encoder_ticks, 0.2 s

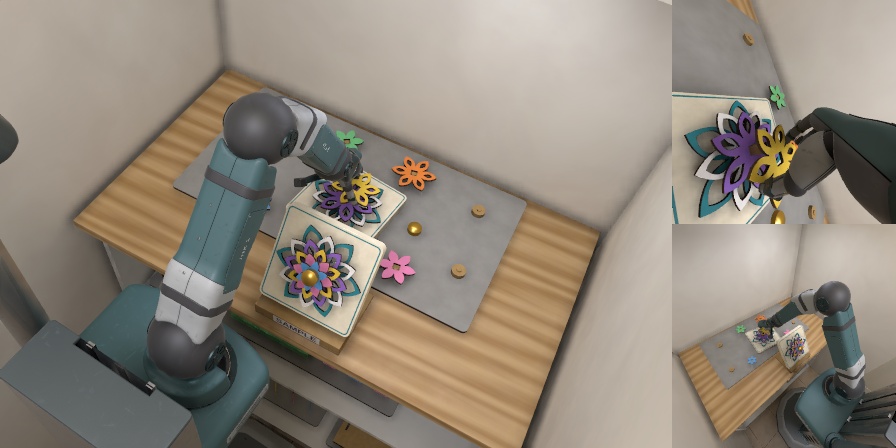R joints -2 32 115 -7 -29, 622 14 104, 13 -29 -95, 91 41 0, 42, tips 15 7 125, 15 84 126, 7 45 62. Torso joints 690. Base. Camera -218 -365 1209, 53 26 -81, 52 -85 7
2028,2412,3353,1963,1719,42,15,7,125,15,84,126,7,45,62,690,0,0,2048

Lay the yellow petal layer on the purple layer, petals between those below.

2009,2421,3351,1956,1728,27,16,18,124,16,74,125,7,45,62,690,0,0,2048
